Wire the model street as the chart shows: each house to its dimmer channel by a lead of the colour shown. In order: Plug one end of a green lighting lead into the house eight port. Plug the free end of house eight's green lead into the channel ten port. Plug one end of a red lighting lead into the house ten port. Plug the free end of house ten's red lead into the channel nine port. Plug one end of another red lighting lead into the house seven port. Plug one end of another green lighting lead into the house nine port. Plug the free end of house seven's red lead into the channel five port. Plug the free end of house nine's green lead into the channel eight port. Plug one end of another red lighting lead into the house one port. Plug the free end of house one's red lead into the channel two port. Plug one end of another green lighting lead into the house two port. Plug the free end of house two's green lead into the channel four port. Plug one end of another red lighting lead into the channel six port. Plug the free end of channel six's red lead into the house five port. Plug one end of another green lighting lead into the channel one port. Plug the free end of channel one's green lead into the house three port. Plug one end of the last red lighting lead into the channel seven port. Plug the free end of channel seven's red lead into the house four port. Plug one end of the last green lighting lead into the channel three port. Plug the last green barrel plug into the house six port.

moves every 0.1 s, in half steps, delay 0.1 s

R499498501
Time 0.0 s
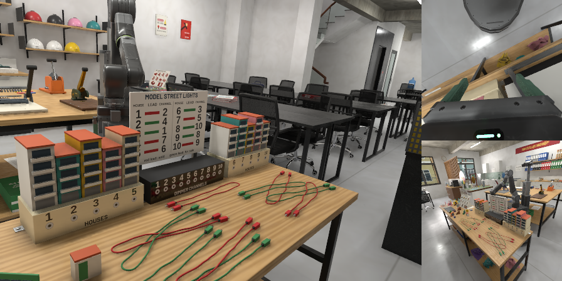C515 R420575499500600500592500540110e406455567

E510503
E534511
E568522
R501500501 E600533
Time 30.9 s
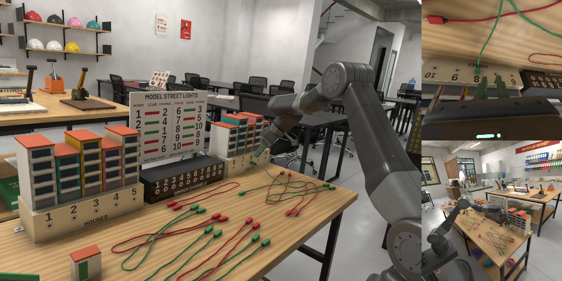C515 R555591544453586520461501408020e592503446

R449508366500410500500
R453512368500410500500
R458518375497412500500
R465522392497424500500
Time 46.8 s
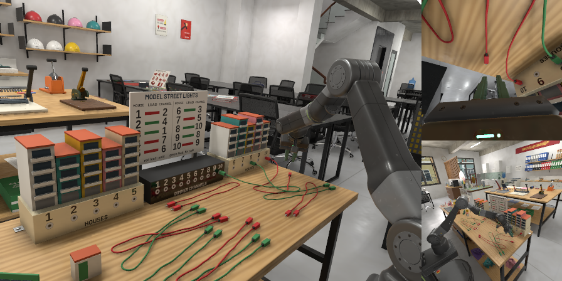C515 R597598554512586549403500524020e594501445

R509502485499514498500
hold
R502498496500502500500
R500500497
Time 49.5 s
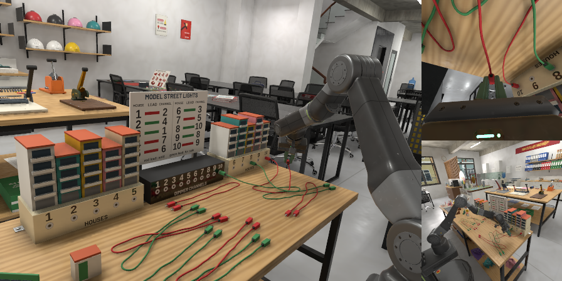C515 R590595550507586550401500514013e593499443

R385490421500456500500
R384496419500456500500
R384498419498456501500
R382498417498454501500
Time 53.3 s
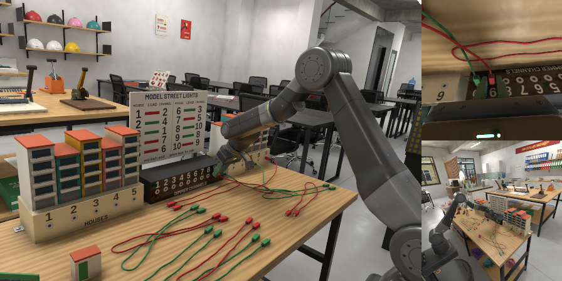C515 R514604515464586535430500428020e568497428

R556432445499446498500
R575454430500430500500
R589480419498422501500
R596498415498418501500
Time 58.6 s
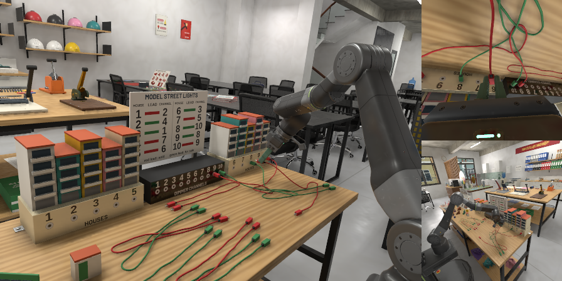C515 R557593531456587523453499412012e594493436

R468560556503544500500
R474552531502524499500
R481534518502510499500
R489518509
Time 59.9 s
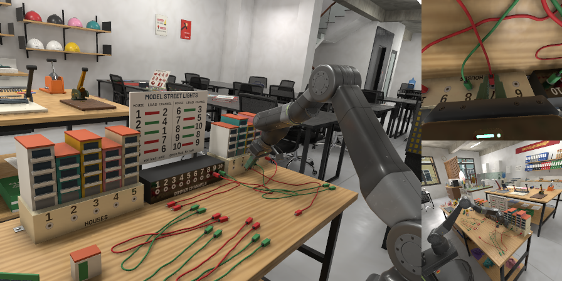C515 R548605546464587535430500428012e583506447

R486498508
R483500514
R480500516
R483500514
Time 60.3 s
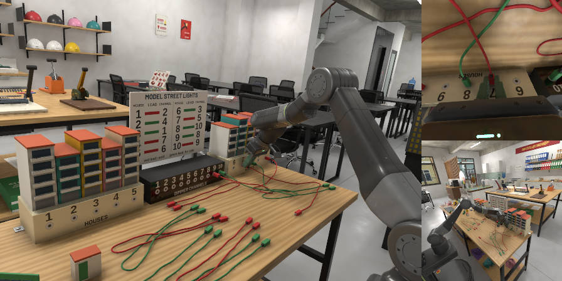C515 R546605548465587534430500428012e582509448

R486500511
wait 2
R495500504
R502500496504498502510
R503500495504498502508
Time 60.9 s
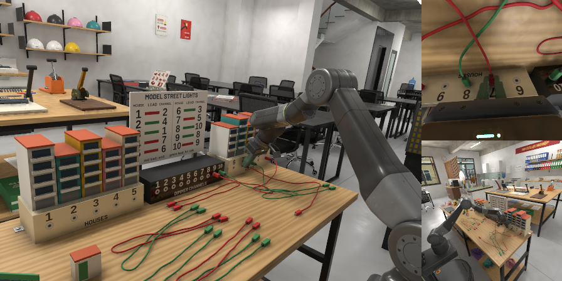C515 R546605548465587534430500428012e582509448

R501500494501500502500
hold
hold
hold
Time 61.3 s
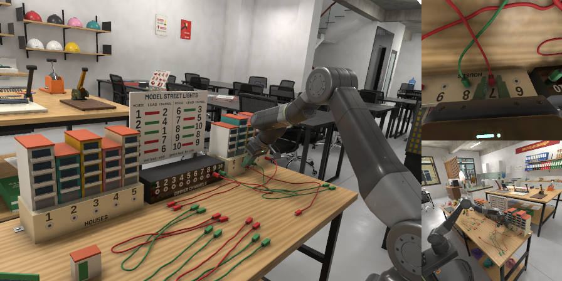C515 R546605548464587535430500428020e582508448

R502492496
R510474490
R522450482500506500500
R551434477500532500500
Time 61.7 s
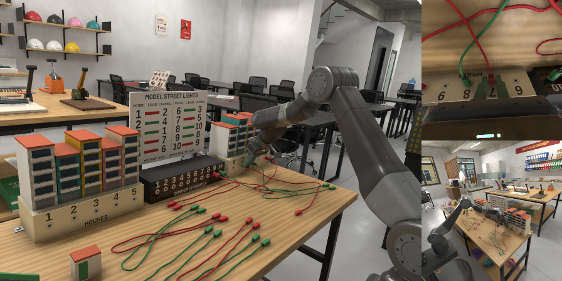C515 R547603547464587535430500428020e583506447

R581432473500562500500
R611456472500582500500
R628484474500588500500
R638502477502590499500
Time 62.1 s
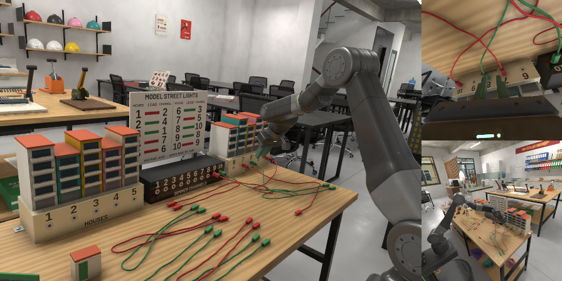C515 R563591542480587546408500460020e588494436

R639504475502592499500
R640504473500592500500
R641506471499592498500
R638512471500592497500
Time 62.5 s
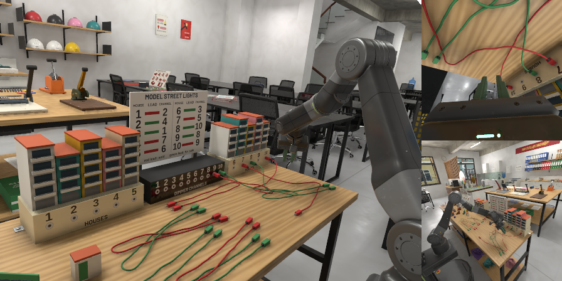C515 R595592536515587547405499532020e595490433

R633518470500588497500
R616522471499578498500
R592522475500564500500
R562518481502544499500
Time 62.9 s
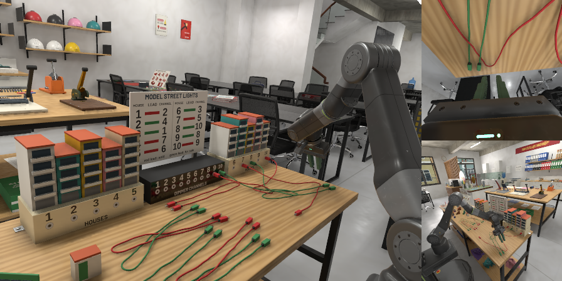C515 R619595531538587532436500576020e599493437

R538510487500526497500
R519504492499512498500
R509502495500504500500
R503500497500502500500
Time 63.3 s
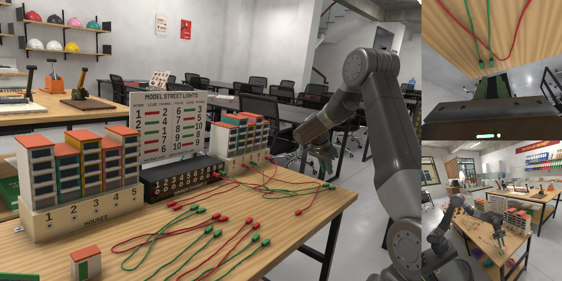C515 R628598529545587522455500589020e602495440

hold
hold
hold
R503520503
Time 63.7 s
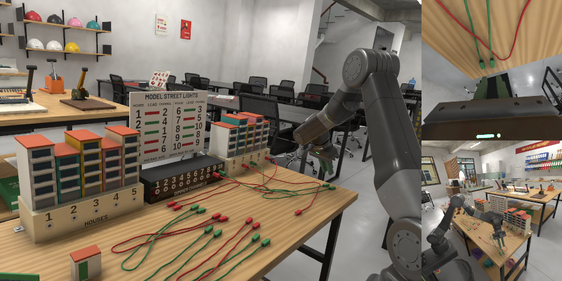C515 R629599529545587522455500590020e602495441

R508542507
R509554508502498499500
R505552503
R503540500
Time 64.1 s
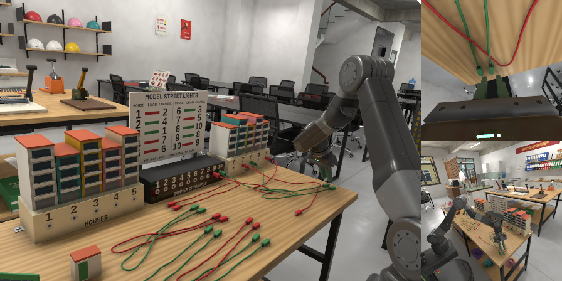C515 R630608530545586523455500589020e602499445

R502526499501500502500
R500510497
hold
R499498498
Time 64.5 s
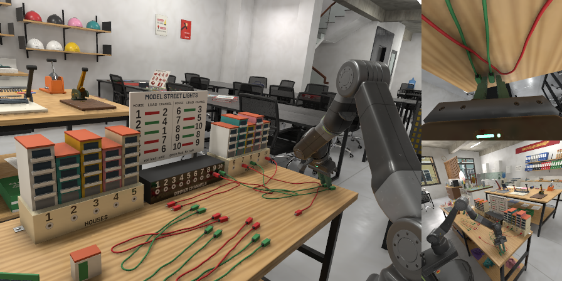C515 R630613530545586523455500589020e602502448

R499498498500500500480
hold
hold
hold
hold
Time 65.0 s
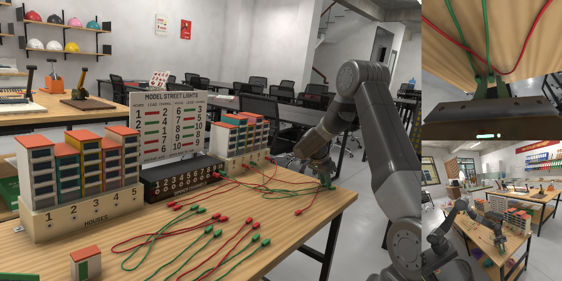C515 R630613530545586523455500589014e602502448

hold
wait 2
R502474499500498500500
R498448501500492500500
R488424507500470500500
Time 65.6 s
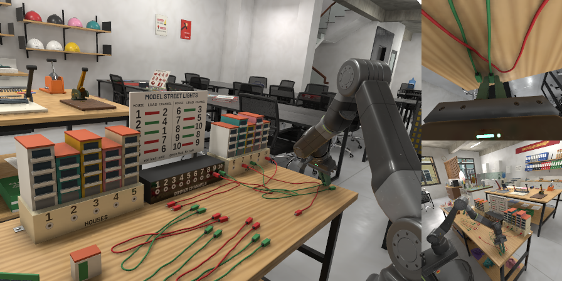C515 R630608531544586524452500588012e602500445

R473418517500444500500
R447428533502428499500
R424450546500422500500
R409476553500420500500
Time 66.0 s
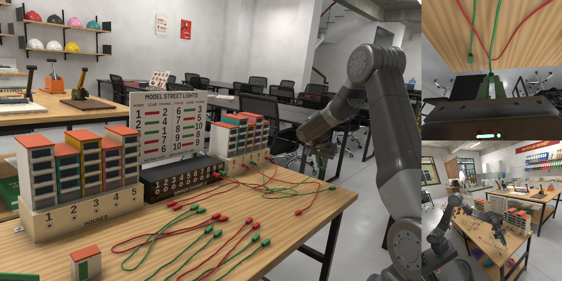C515 R620594537528586542417500556012e602492437

R405490554501420502500
R402496553501420502500
R400498552503418500500
R401500549502418499500
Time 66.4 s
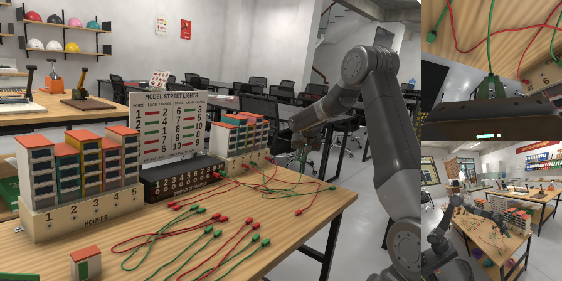C515 R602593548504586550400500508012e600494439

R402502548500420500500
R407510547500420500500
R414522543501422502500
R432536537501434502500
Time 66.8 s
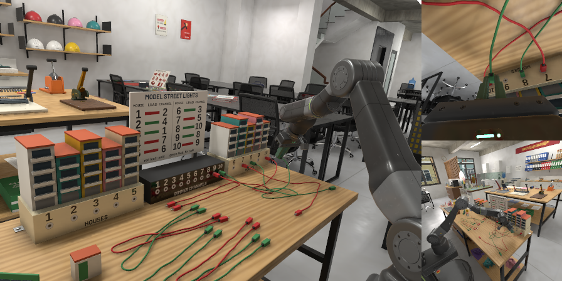C515 R579595560473586543416500446012e597505450

R453546530501452502500
R469540522500474500500
R481528515500490500500
R489512506
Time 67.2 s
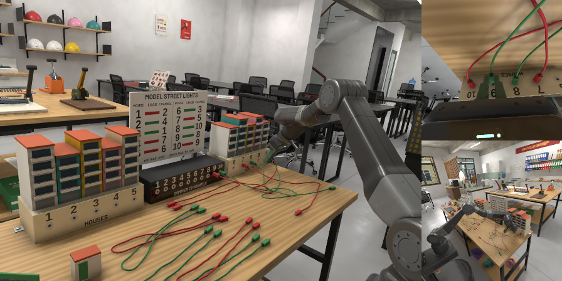C515 R571603565463586536430500428012e596515457

R497504503
hold
R500500497
hold
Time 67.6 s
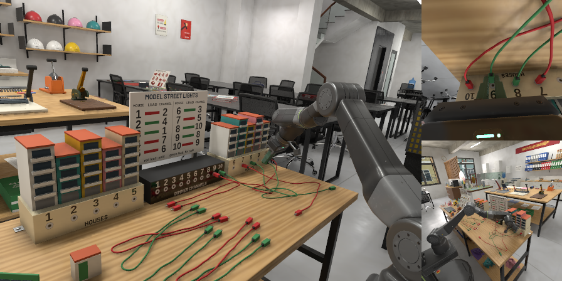C515 R570605566463586536430500428012e595518459

hold
R494496505
R488496510
R486498511
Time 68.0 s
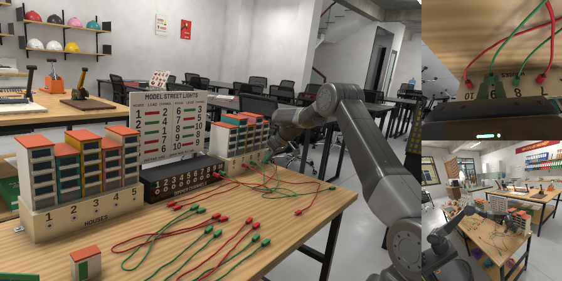C515 R569605567463586536431500428012e594519460

R488498510
R488498510
R486498511
R483500514
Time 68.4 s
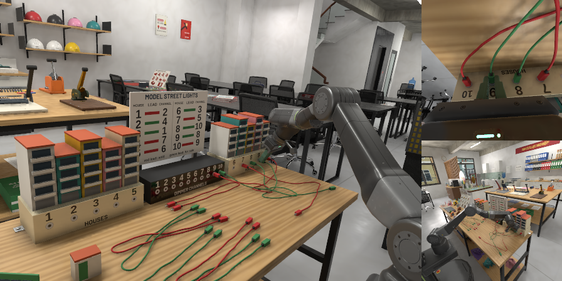C515 R567604569463586535431500428012e593521461

R481500518
R483500517
R487500513
hold
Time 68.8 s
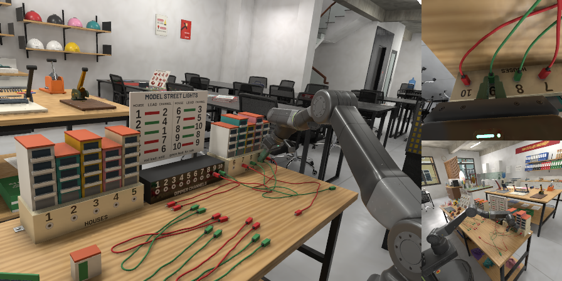C515 R566604570464587534431499428012e592524462

hold
R495500504
R502500496504502502510
R503500495504502502508
hold
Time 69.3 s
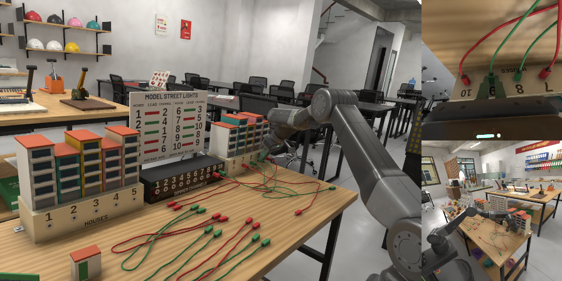C515 R566604570463586536430500428015e592522461

hold
R502492496
R508470488500498500500
R516448475500494500500
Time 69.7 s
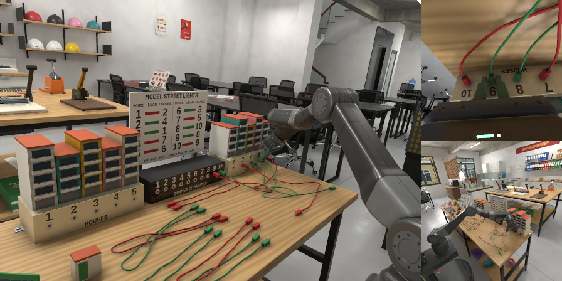C515 R567603569463586536430500428020e593520460

R522430444500474500500
R524432409500450500500
R522454380500438500500
R514484363499432498500
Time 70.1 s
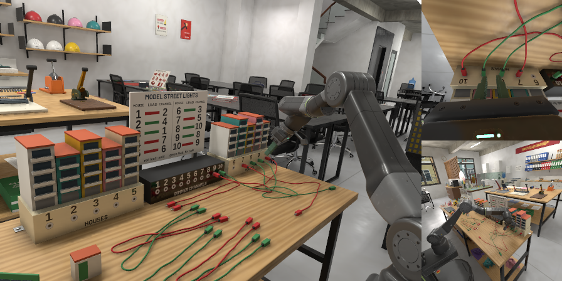C515 R572590552454586524455500411020e599506451

R510500356499432498500
R510504353497432500500
R513504353497432500500
R514506355499430498500
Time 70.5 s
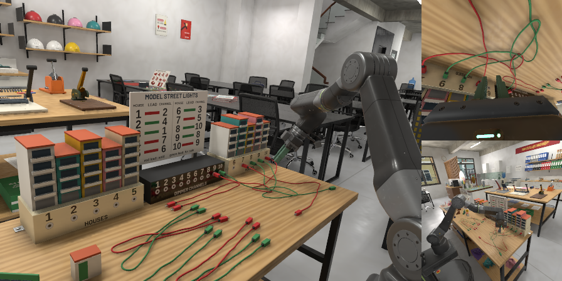C515 R574591526449586502496500400020e602497443

R516504354500430500500
R516504354499432498500
R516508354499432498500
R516514357499432498500
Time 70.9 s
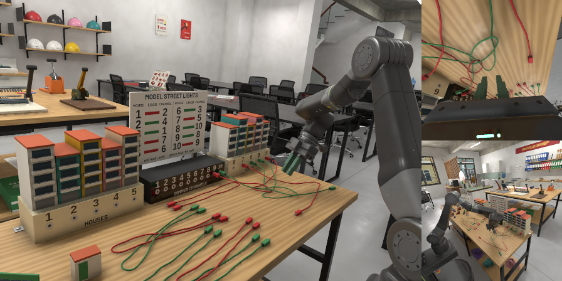C515 R577593492456586476549500413020e602487430

R517520371499438498500
R516524392499446498500
R513520423499462498500
R507512451500478500500
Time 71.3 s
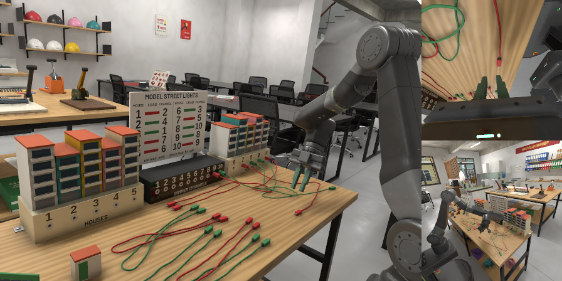C515 R580597471468587462577500436020e601484424

R503506475500488500500
R501504489
hold
hold
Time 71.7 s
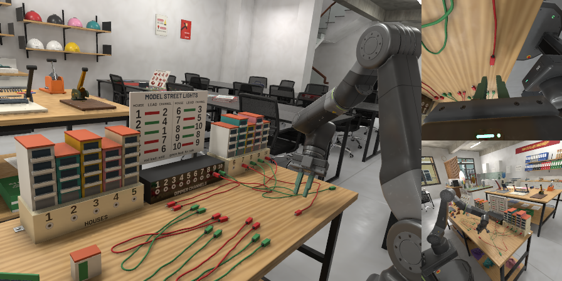C515 R581598467471587459581500442020e600483423

R500498497
hold
R500502497500502500500
R502522496500512500500
R505542493500522500500
R505554493500526500500
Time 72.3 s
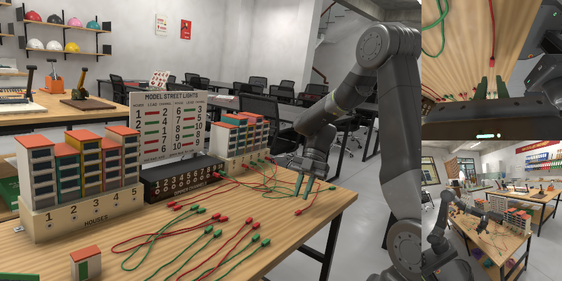C515 R581601466469587461578500437020e600483423

R503556497500522500500
R500546497500514500500
R500530497
R500514497
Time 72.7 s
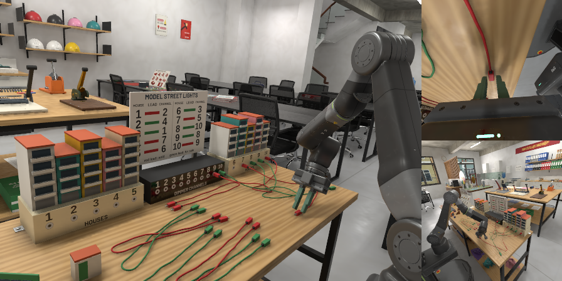C515 R581613466463586465568500427020e600487430

hold
hold
R502498499502500499480
hold
hold
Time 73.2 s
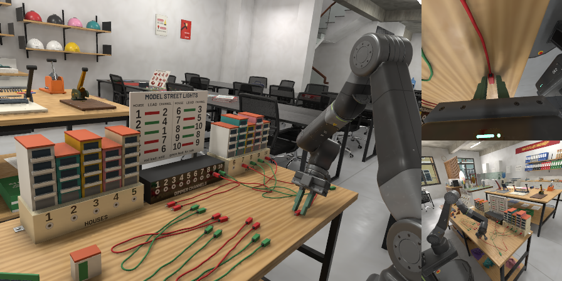C515 R581613466464587466568500427020e600488430

R499498498
hold
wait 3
R499470498501502502500
R494440499501508502500
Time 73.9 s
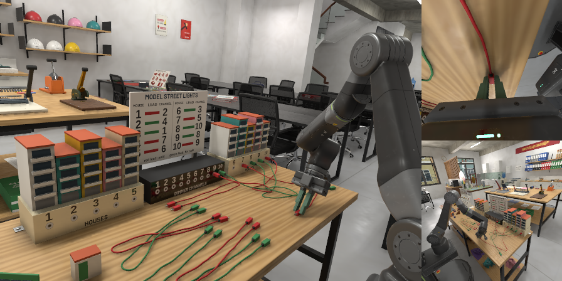C515 R581613466464587466568500427012e601486428

R471414503500526500500
R441408509500546500500
R403432514500558500500
R379466518498562501500
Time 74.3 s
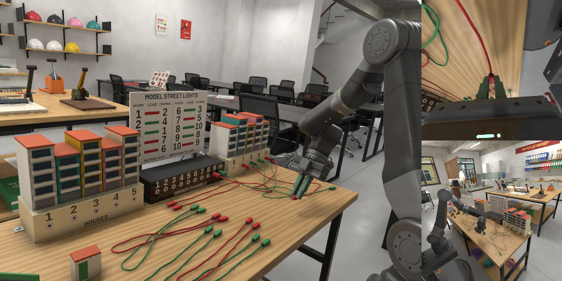C515 R573596468457587476549500413012e601478414

R365490521500562503500
R364496522501562502500
R364498522501562502500
R367500522501562502500
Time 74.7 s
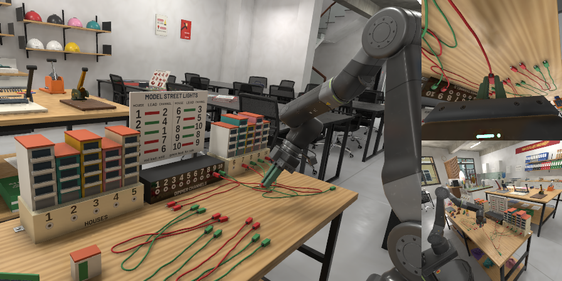C515 R548593472451587494511500401012e594478409

R368500524501562502500
R371500524503562500500
R378506524503558500500
R386510525501554502500
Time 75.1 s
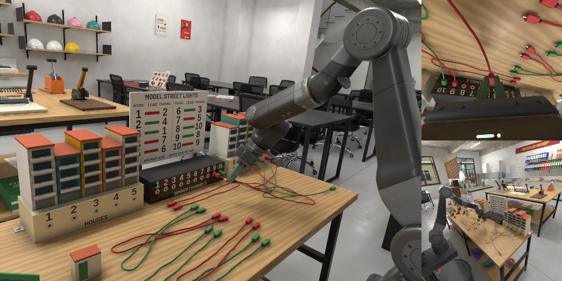C515 R517593478454587519462500408012e578481406

R403526529501548502500
R421548535503544500500
R445554534503532500500
R467542526501514502500
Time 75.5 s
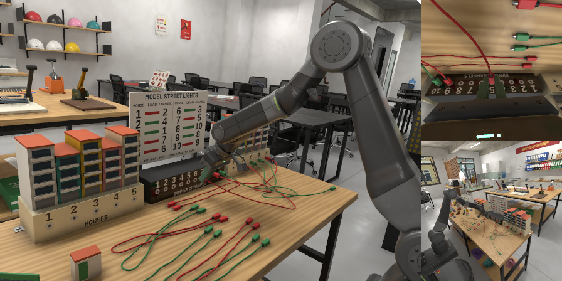C515 R497600484463587534433501426012e562491410

R485524517
R495512509
R498504504
hold
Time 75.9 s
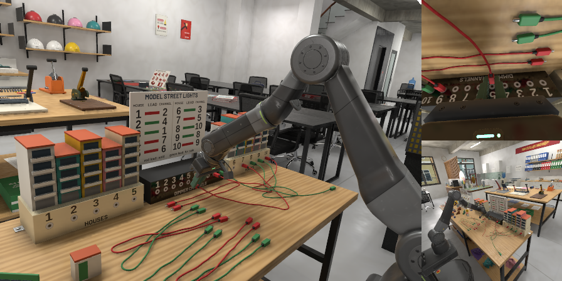C515 R494605487464586535431500428012e559493412

hold
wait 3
R503500500
hold
hold
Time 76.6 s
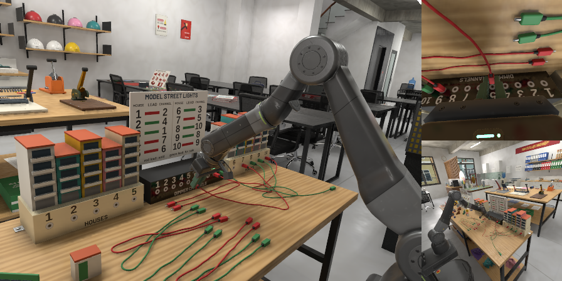C515 R494605488464586535431500428012e559494413

hold
R497496505
R493496511500502500500
R489496512
R489498512
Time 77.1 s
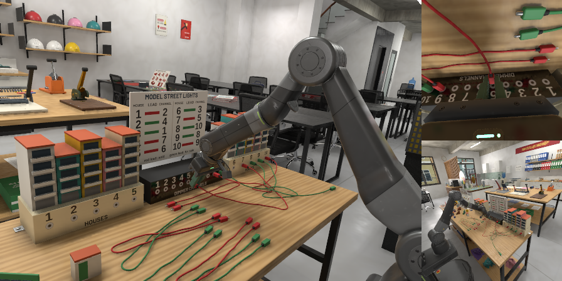C515 R493605489464586535430500429012e558494413

R489498512
R489498512
R487500516
R482500519
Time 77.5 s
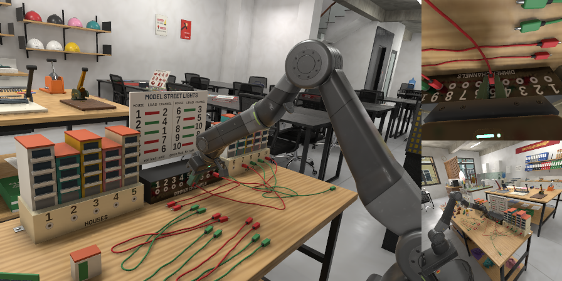C515 R490605491465587535430500428012e556497415

R485500517
R488500514
hold
hold
R497500505
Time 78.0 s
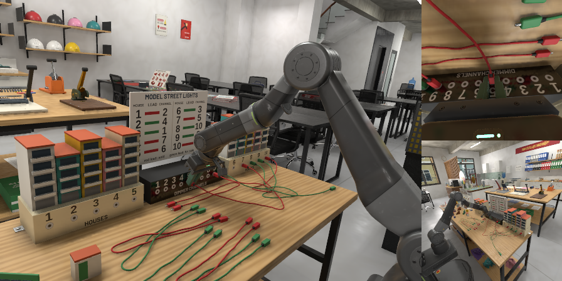C515 R490605492465587534430500429012e556497415

R504500499504500505510
R506500498503500503508
hold
hold
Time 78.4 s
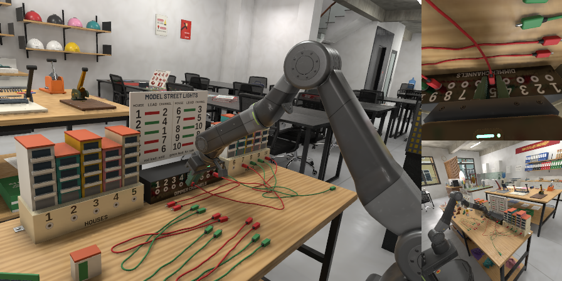C515 R490605492464586535430500428022e557496415

R505492496
R511472491
R524448486500504500500
R555432489500520500500
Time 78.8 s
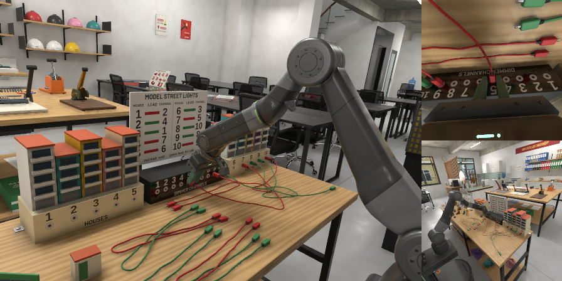C515 R492602491464586536430500429020e558495414

R590432497500534500500
R617456514500542500500
R629484530500546500500
R634500536500546500500
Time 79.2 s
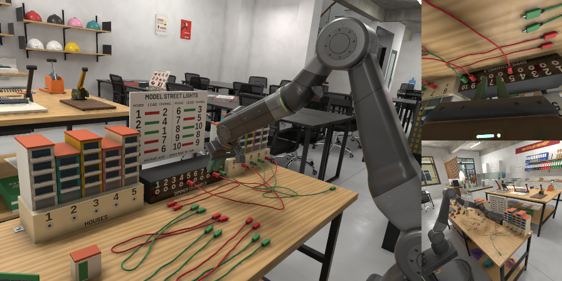C515 R515591493476586544412500452020e572484408

R634502536500546500500
R636500535502546499500
R636500535500546497500
R634502533499546498500
